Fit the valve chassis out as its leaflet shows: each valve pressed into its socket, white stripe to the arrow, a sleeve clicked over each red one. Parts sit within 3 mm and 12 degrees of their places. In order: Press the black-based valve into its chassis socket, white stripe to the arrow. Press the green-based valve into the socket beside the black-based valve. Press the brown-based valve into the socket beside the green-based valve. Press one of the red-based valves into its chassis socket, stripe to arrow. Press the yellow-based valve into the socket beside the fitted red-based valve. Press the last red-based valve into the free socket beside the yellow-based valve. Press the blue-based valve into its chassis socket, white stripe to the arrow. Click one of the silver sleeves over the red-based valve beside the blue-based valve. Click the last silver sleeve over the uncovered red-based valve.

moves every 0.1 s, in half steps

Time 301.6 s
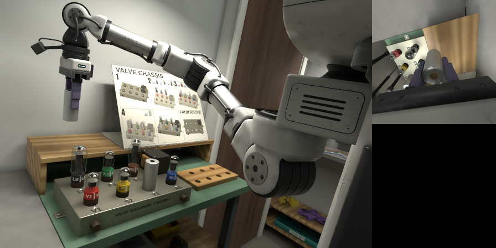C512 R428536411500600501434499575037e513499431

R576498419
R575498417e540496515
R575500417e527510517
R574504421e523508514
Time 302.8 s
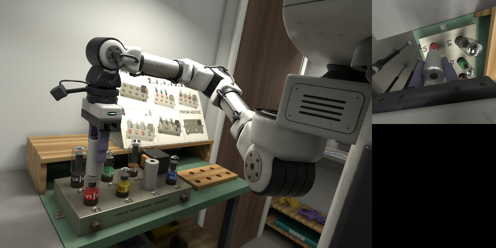C512 R457558380500600500434500575037e525505439

R500548500
R500536500
R500520500
hold
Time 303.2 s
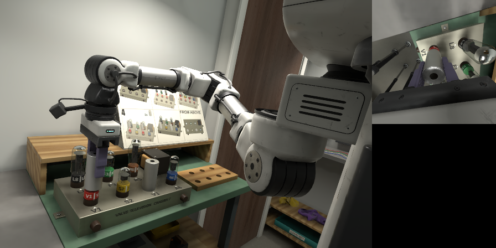C512 R457565380500600500434500575037e525508440

hold
hold
R496502499
R496506499
R496516499
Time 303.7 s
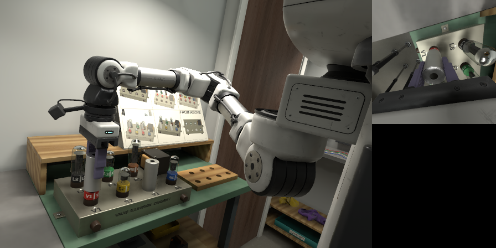C512 R457566379500600500434500575037e524508440

R498526500
R500532500
R502530500
R500518500
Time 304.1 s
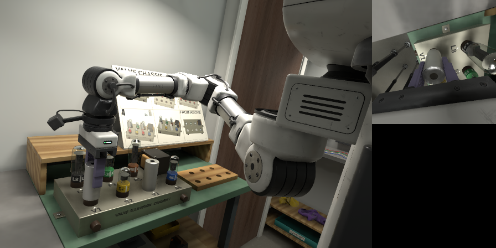C512 R457572379500600500434500575037e524511440

hold
hold
hold
R500512502
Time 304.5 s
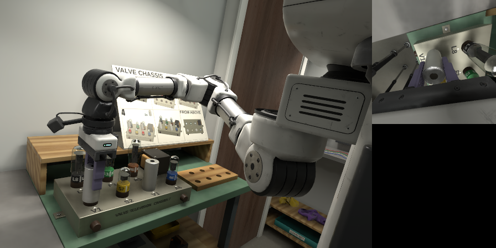C512 R457573379500600500434500575037e523511440

R500524500
R500528500
R500524500
R500526500
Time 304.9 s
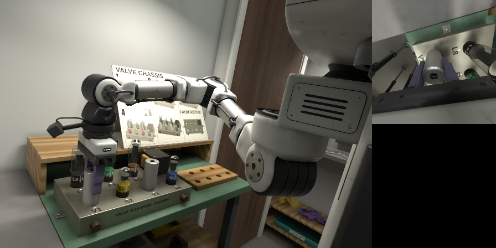C512 R457575379500600500434500575037e523512440

R500528500
hold
R500528500500498500500
hold
hold
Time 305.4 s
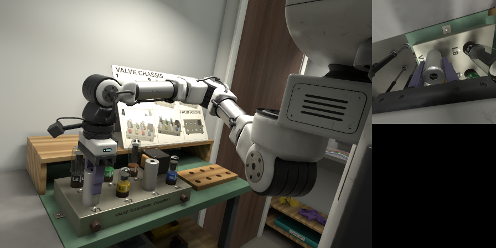C512 R457576379500600500434500575037e523513441

R500510500
R500496500
R500494500
hold
hold
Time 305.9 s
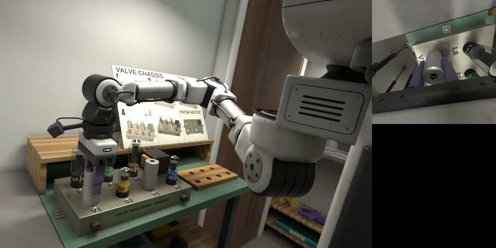C512 R457576379500600500434500575037e523512441

R498494500500500500520
hold
hold
hold
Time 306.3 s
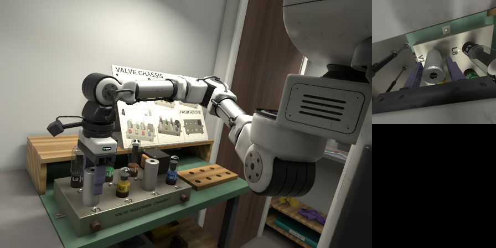C512 R456575379500600500434500575053e523512441

hold
hold
R502492500
R502476500
R504450501
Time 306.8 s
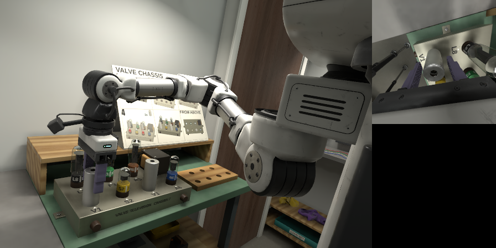C512 R456572379500600499434500575057e524511440

R511420498
R526404494500500500522
R545402490
R560410489
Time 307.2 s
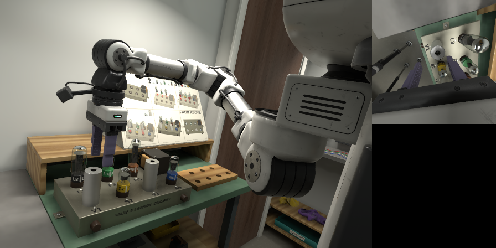C512 R460557379499600500434500575057e529503439

R569420487
R565438486
R550460489
R530480495
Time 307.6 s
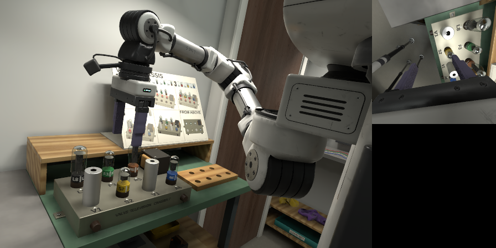C512 R474541376499600500434500575079e538497438

R513492497
hold
hold
hold
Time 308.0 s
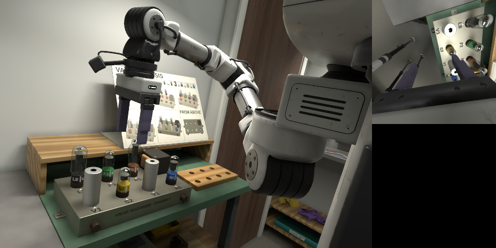C512 R476539375500600500434500575079e539497438

hold
hold
hold
hold
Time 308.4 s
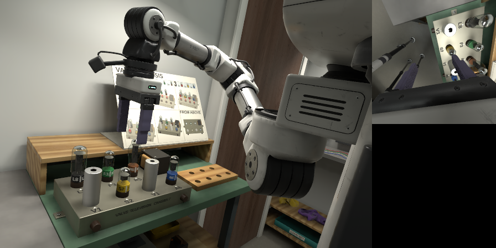C512 R476539375500600500434500575079e539497438

hold
hold
hold
hold
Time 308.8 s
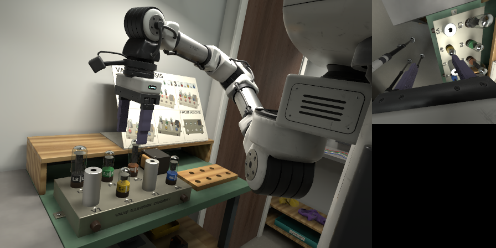C512 R476539375500600500434500575079e539497438

done
